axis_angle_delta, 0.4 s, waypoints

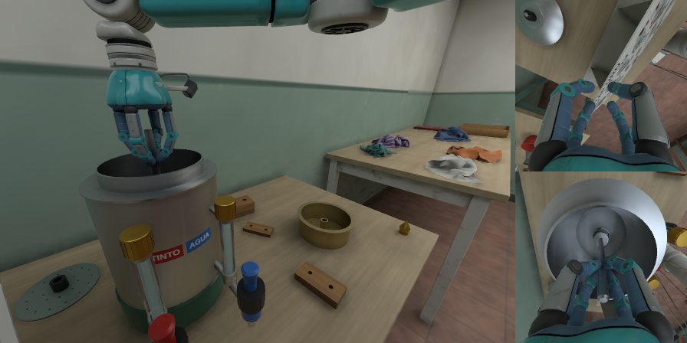R 516 -55 303, -1 0 -100, -90 43 1, 6, tips 0 -9 123, 11 0 123, 0 10 124, -9 0 123. L 354 351 332, 0 -1 -100, -10 -99 1, 30, tips 0 22 123, 22 0 123, 0 -22 123, -22 0 123. Base. Camera 156 -47 393, 80 -48 -35, -51 -86 0

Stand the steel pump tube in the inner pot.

right position: 0.0 -0.1 -0.5; gripper: 0.0; thumb: 0.1 1.1 -0.6; index: -1.6 -0.1 -0.9; middle: 0.3 -1.7 -0.9; ring: 1.3 -0.1 -0.7
left position: 0.0 0.0 0.0; gripper: 3.0; thumb: 0.0 0.0 0.0; index: 0.0 0.0 0.0; middle: 0.0 0.0 0.0
base: 0.0 0.0 0.0
